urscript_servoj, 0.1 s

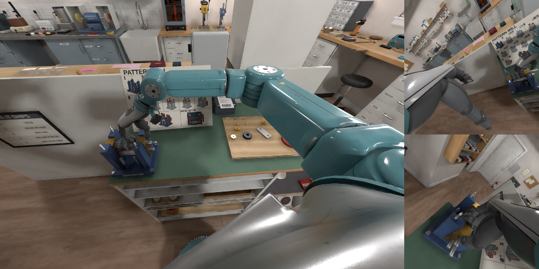R joints 91 25 -87 90 84 -54 0, 523 -2 1008, 1 0 -100, 43 90 0, 37, tips 15 21 124, 24 73 125, 7 74 125. L joints 120 48 -57 109 89 -115 59, 413 230 1322, 0 0 -100, -100 0 0, 96, tips 15 12 123, 21 -106 124, 4 -106 125. Torso joints 328. Base. Head -30 48. Camera 129 -39 1382, 58 -33 -74, -50 -87 0
servoj([1.5836, 0.4339, -1.5117, 1.5624, 1.4724, -0.9378, 0.0007]) # right
rq_move(155) # right
set_thumb([0.015, 0.021, 0.124]) # right
set_index([0.024, 0.073, 0.125]) # right
set_middle([0.007, 0.074, 0.125]) # right
servoj([2.0997, 0.8305, -0.9931, 1.9074, 1.5565, -2.0059, 1.0302]) # left
rq_move(0) # left
set_thumb([0.015, 0.012, 0.123]) # left
set_index([0.021, -0.106, 0.124]) # left
set_middle([0.004, -0.106, 0.125]) # left
set_torso([0.328])
set_base([0.000, 0.000, 0.0000])
set_head([-0.5232, 0.8361])

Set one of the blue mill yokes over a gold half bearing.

servoj([1.5915, 0.4341, -1.5064, 1.5639, 1.4788, -0.9464, 0.0017]) # right
rq_move(160) # right
set_thumb([0.015, 0.022, 0.124]) # right
set_middle([0.007, 0.072, 0.125]) # right
